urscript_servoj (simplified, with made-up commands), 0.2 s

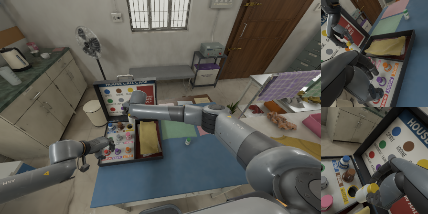R joints 61 23 -74 74 43 -47 42, 654 76 175, 0 1 -100, 84 54 0, 19, tips 17 28 123, 25 64 124, 6 63 124, -14 43 57. L joints 37 86 -81 129 31 -23 40, 436 201 150, -2 -1 -100, -73 68 1, 31, tips 17 -23 124, 26 -70 124, 6 -71 124, -13 -40 66. Torso joints 799. Base. Head -11 46. Camera 129 -16 755, 68 -14 -72, -20 -98 0
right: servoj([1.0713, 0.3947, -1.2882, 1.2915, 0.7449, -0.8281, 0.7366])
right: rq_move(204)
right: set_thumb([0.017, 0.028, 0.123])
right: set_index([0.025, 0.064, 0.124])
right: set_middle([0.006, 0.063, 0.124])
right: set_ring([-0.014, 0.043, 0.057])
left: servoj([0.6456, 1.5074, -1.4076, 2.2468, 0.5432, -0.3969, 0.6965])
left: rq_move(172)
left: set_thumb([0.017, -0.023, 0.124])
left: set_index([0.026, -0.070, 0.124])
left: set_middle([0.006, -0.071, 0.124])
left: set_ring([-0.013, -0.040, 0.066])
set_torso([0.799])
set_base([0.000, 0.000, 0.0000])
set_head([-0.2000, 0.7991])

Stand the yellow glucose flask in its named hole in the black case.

right: servoj([1.0742, 0.2621, -1.3246, 1.0996, 0.7203, -0.7556, 0.7428])
right: rq_move(243)
right: set_thumb([0.019, 0.043, 0.119])
right: set_index([0.025, 0.057, 0.122])
right: set_middle([0.006, 0.056, 0.121])
right: set_ring([-0.013, 0.043, 0.056])
left: servoj([0.6447, 1.5056, -1.4072, 2.2464, 0.5412, -0.3980, 0.6977])
left: set_thumb([0.017, -0.022, 0.124])
left: set_index([0.026, -0.071, 0.124])
set_base([0.000, 0.000, -0.0001])
